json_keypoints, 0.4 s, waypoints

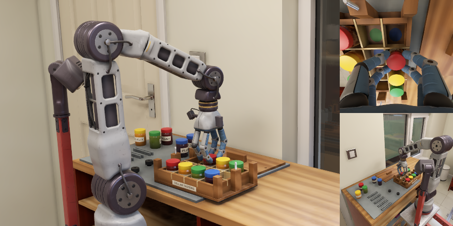R 641 -23 80, 0 0 -100, 99 13 0, 25, tips 20 -20 146, 18 20 146, -18 19 146, -18 -20 146. Base. Camera -418 -1314 601, 56 80 -22, 81 -58 -5
{"arm": {"points": [640.5, -23.3, 199.7, 618.8, -26.4, 79.6, 663.3, -20.4, 79.8], "thumb": [19.7, -20.4, 145.8], "index": [18.4, 20.4, 146.3], "middle": [-18.4, 18.6, 145.8], "ring": [-18.4, -19.7, 146.4]}, "base": [0.0, 0.0, 0.000]}

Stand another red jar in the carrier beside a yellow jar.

{"arm": {"points": [640.4, -23.4, 201.6, 609.1, -27.7, 81.5, 672.9, -19.1, 81.7], "thumb": [18.8, -32.3, 145.9], "index": [18.4, 31.8, 146.2], "middle": [-18.4, 31.5, 145.8], "ring": [-18.4, -32.6, 146.3]}, "base": [0.2, 0.0, 0.000]}
